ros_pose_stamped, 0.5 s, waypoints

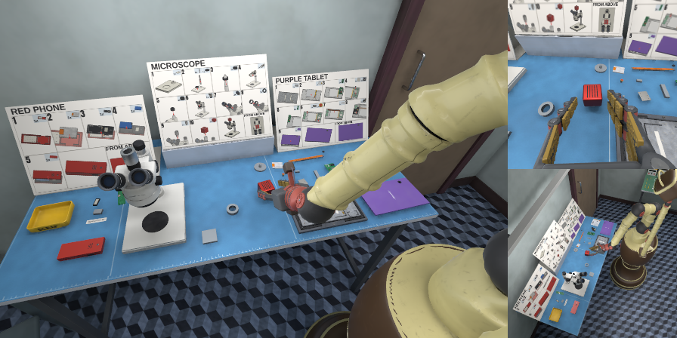R 505 245 77, 77 1 -64, 2 -100 0, 64. Base. Camera 10 492 695, 68 -25 -69, -34 -94 1
pose: {position: {x: 0.5049, y: 0.2445, z: 0.0773}, orientation: {x: -0.906, y: -0.009, z: -0.424, w: 0.002}}
gripper: {position: 0.0637}
base: {forward: 0.0000, left: 0.0000, turn_left: 0.000}

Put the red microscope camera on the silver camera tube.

pose: {position: {x: 0.5462, y: 0.2454, z: 0.0419}, orientation: {x: -0.905, y: -0.009, z: -0.424, w: 0.003}}
base: {forward: 0.0000, left: -0.0001, turn_left: 0.000}
